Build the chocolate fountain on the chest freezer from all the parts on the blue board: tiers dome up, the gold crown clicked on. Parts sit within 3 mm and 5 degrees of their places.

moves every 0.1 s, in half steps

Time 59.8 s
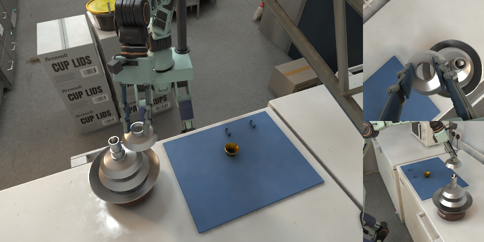C549 R468622359494587451401500512039e485583477

hold
R500500500
R496500500
R477500504
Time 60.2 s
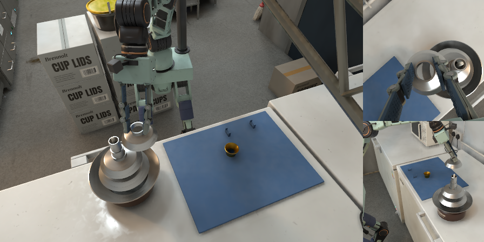C549 R467622359494587450401500512039e485582478

R455500507
R432498508
R420502509
R426520510
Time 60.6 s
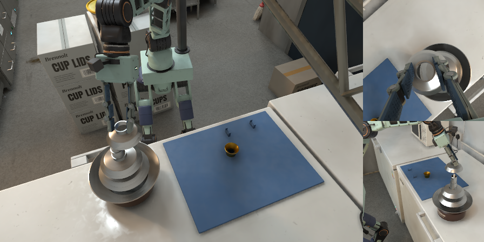C549 R454622360494587451401500512039e479581478

R445538509
R473548504e504498500
R492548502502500501500
R502536501
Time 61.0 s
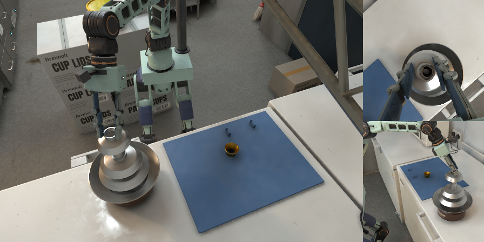C549 R446632361495587451401500512039e479581478

R500524500
R500518500
R500520500
R502526501
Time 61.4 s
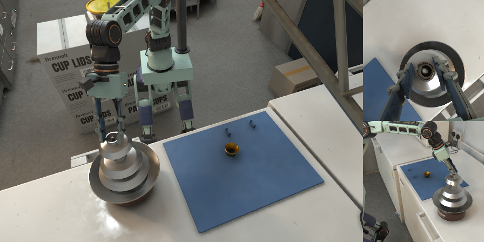C549 R446637361494587451401500512039e479581478

R500532500
R500534500
R500532500
R502524501
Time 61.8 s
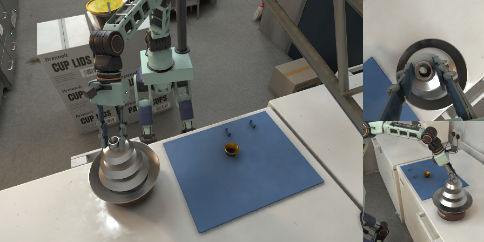C549 R446644361494587451401500512039e480581478

R502514501
R500504500
hold
hold
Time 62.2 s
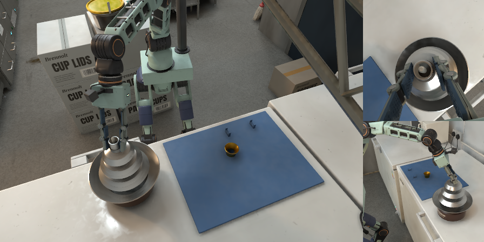C549 R446646361494587451401500512039e480581478

hold
R500500500500500500528
hold
hold
hold
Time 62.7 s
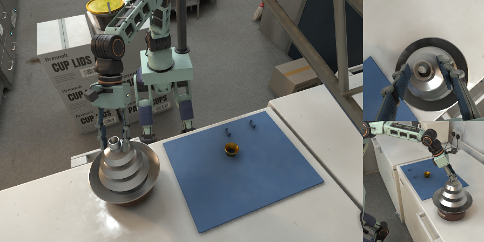C549 R446646361494587451401500512061e480581478

hold
hold
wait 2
R503492524
R508482552
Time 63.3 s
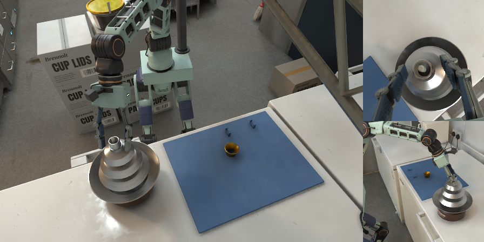C549 R447645363494587451401500512068e480580480

R516472579
R527476588500498500505
R556496569500492500500
R582516538500484500508
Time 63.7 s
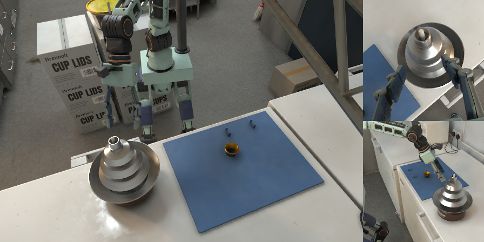C549 R453641379496586449400500509073e479571499

R598534508500480500500
R600540496500480500504
R601544494500480500500
R602542497498480499503
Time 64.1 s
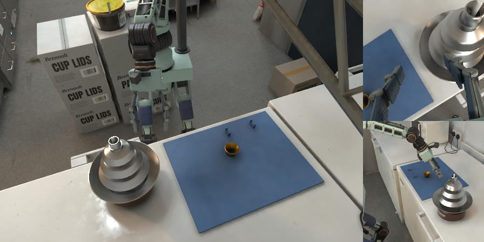C549 R475649380503586449400500494081e481570502

R601544503498480499500e523504499
R601544512498480499500e522504501
R598542521498480499500e515500506
R597542528496480498503e509500509
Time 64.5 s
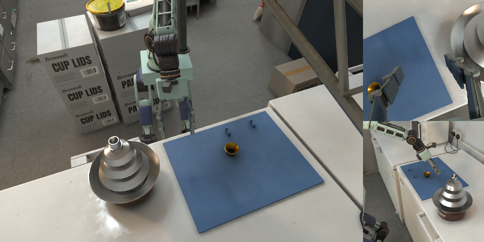C549 R497659382511585449402500480084e485571502

R594542536496480498500e507498513
R590542544498480499500e507498513
R587540550498480499500
R585540553498480499500
